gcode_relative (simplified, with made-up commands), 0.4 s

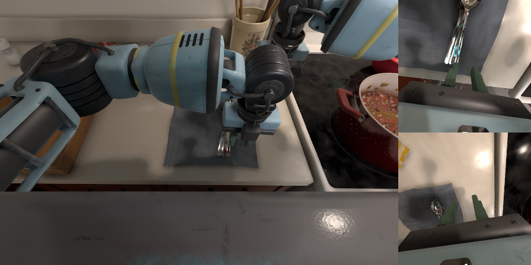R 550 -203 1006, -1 0 -100, 1 -100 0, 35. L 374 -107 971, 0 0 -100, -9 -100 0, 30. Base. Head 0 57. Camera 151 0 1360, 54 0 -84, 0 -100 0

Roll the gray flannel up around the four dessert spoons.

T2 G91 G1 X-26.1 Y-25.3 Z-1.8 A0.1 B-0.1 C4.2 S34.3
